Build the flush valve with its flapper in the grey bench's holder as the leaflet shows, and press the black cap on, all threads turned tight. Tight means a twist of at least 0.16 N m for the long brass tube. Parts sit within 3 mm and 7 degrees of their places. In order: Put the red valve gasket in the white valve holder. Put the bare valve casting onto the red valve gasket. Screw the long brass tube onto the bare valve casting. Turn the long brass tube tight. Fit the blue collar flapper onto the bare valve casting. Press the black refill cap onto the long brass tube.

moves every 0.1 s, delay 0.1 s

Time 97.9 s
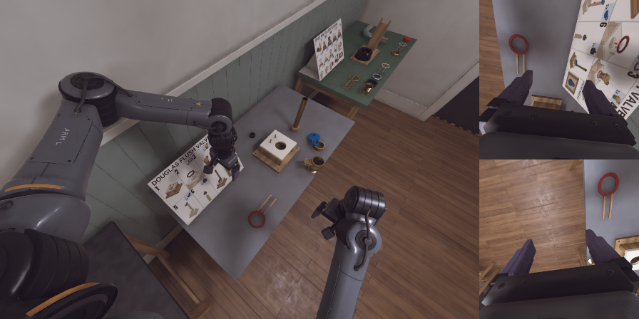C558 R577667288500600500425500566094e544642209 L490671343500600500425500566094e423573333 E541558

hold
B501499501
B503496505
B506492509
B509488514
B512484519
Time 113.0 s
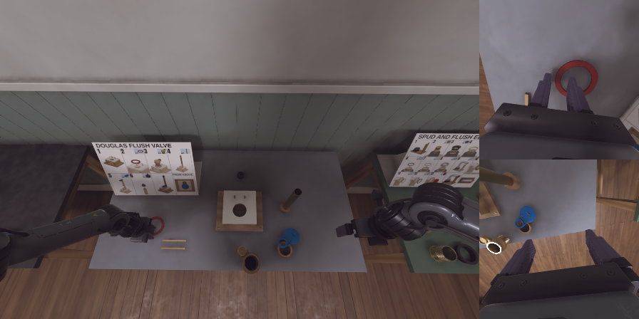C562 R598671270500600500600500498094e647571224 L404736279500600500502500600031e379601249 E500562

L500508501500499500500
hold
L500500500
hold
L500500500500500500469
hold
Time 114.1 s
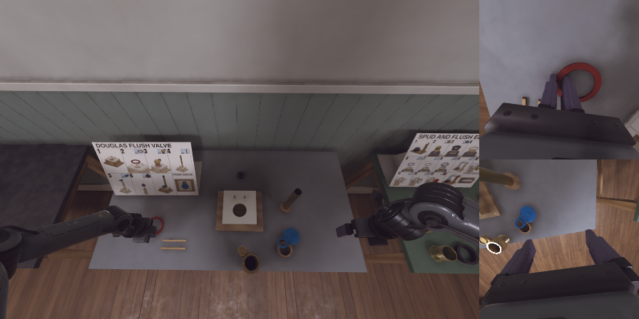C562 R598671270500600500600500498094e647571224 L404739279500600500501500600013e381604250 E500562

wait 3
L500488500
L502475499
L512465497
L527462494
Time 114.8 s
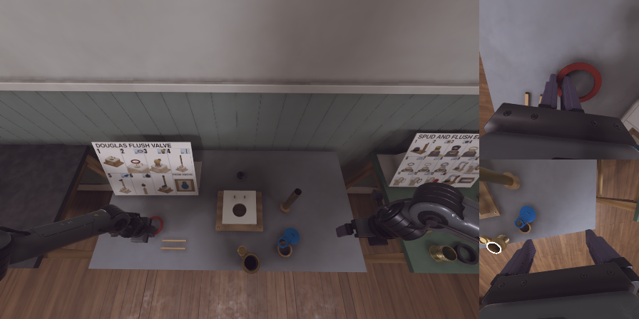C562 R598671270500600500600500498094e647571224 L404734279500600500501500600013e378600249 E500562

L539467492
L546474490e504494510
L552479490e511499516
L553483493e517504520
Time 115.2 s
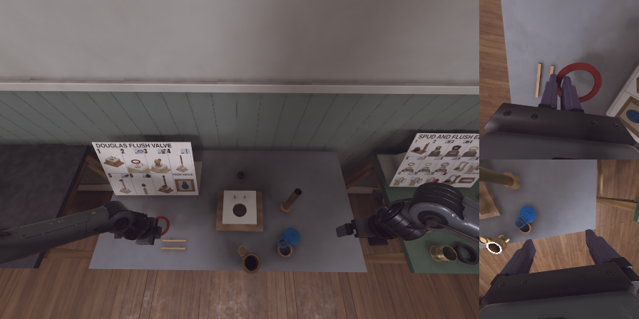C562 R598671270500600500600500498094e647571224 L419719275500600500501500600013e376594250 E500562

L554486495
L554488498
L555490501
L555492504e538511528
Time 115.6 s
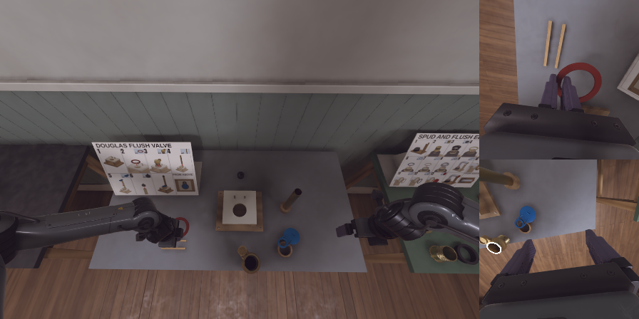C562 R598671270500600500600500498094e647571224 L443713273500600500501500600013e385598259 E500562

L555494508e543510528
L554495512e545509525
L553496515e547509522
L552498518e548508519
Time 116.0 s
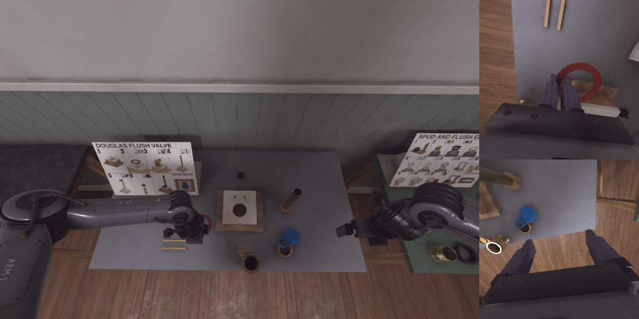C562 R598671270500600500600500498094e647571224 L467710276500600500501500600013e403602270 E500562

L551501521e550507515
L550503524
L548506525
L542510523
